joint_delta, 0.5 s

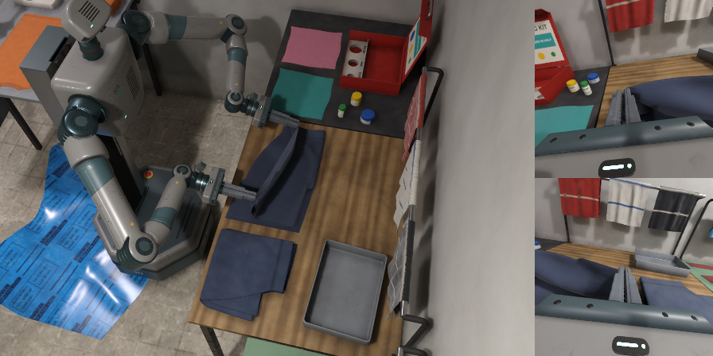R joints 58 46 -100 132 -29 -89 98, 619 -197 938, 98 0 -17, 0 -100 0, 2. L joints 60 42 -94 118 -17 -77 97, 699 186 903, 96 0 -28, 0 -100 0, 6. Torso joints 713. Base. Camera 902 -1049 2436, -14 53 -84, 97 22 -2

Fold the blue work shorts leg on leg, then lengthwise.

R462501475532508468500498 L502507488527557486490501 B500500500
